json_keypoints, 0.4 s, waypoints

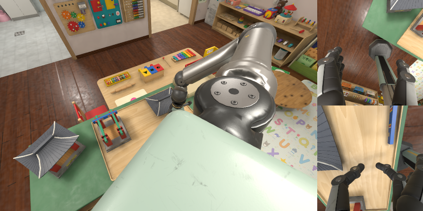R 261 -473 105, -1 2 -100, -91 40 2, 27, tips 0 -23 145, 23 102 129, 0 21 146, -23 100 132. L 404 268 443, 0 0 -100, 0 -100 0, 126, tips 0 76 145, 23 -74 147, 0 -74 147, -23 -74 147. Base. Head -55 53. Camera 96 -62 832, 34 -49 -80, -82 -57 0
{"right": {"points": [262.1, -475.1, 224.5, 281.9, -482.4, 104.1, 239.3, -463.6, 105.0], "thumb": [0.0, -23.0, 145.0], "index": [23.0, 102.3, 129.0], "middle": [0.0, 21.3, 146.3], "ring": [-23.0, 100.0, 131.5]}, "left": {"points": [404.3, 268.3, 562.9, 404.1, 195.1, 443.0, 404.2, 341.2, 442.9], "thumb": [0.0, 75.7, 144.9], "index": [23.0, -74.1, 146.5], "middle": [0.0, -74.1, 146.5], "ring": [-23.0, -74.1, 146.5]}, "base": [0.0, 0.0, 0.000], "head": [-0.960, 0.931]}

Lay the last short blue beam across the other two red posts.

{"right": {"points": [152.1, -545.8, 188.8, 173.8, -553.8, 68.8, 131.0, -535.0, 68.9], "thumb": [0.0, -22.9, 145.1], "index": [23.0, 101.9, 129.0], "middle": [0.0, 22.0, 146.3], "ring": [-23.0, 103.4, 128.2]}, "left": {"points": [404.3, 267.9, 562.9, 404.1, 194.9, 442.9, 404.2, 341.0, 443.0]}}
